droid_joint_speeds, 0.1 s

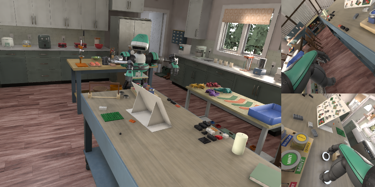R joints 97 69 -88 110 60 -80 67, 521 -317 134, -1 0 -100, 91 -41 -1, 76, tips 15 1 124, 24 92 126, 6 92 125, -10 40 66, -21 39 59. L joints 70 78 -47 126 72 -84 45, 439 276 193, -1 0 -100, -100 0 1, 61, tips 15 -9 124, 24 -84 125, 6 -85 125, -10 -40 66, -22 -39 59. Torso joints 327. Base. Camera 2387 -1125 770, -84 42 -34, 42 90 8

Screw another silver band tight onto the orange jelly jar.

[-0.28, -0.04, -0.06, -0.61, -0.09, 0.55, -0.35, 0.21, 0.000, 0.000, 0.000, 0.000, 0.000, 0.000, 0.000, 0.000, 0.000, 0.000, 0.000, 0.000, 0.000, 0.000, 0.000, 0.00, 0.00, 0.00, 0.00, 0.00, 0.00, 0.00, 0.37, 0.000, 0.000, 0.000, 0.000, 0.000, 0.000, 0.000, 0.000, 0.000, 0.000, 0.000, 0.000, 0.000, 0.000, 0.000, 0.000, 0.000, 0.000, 0.00]
